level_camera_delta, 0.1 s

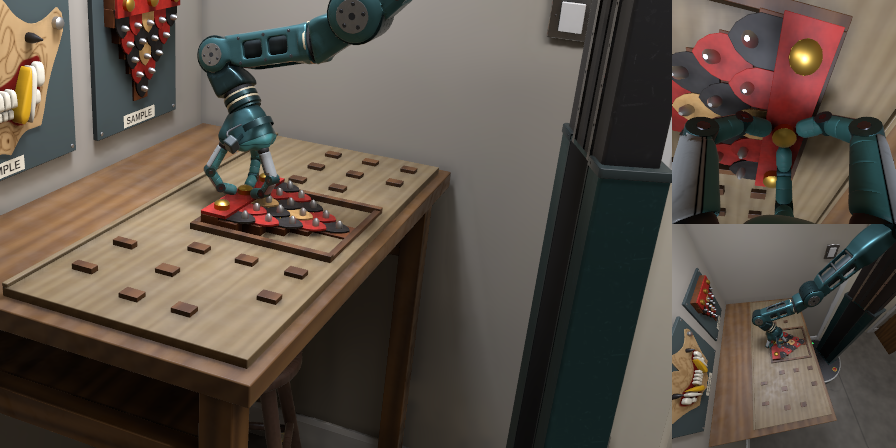R -121 555 1409, -1 100 1, -75 -1 66, 32, tips 0 -25 137, 21 12 136, -21 12 137. Base. Camera 601, 3 39 92, 100 -7 0

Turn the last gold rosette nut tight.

R500500499500445499501i499499500m500500500 B500500500
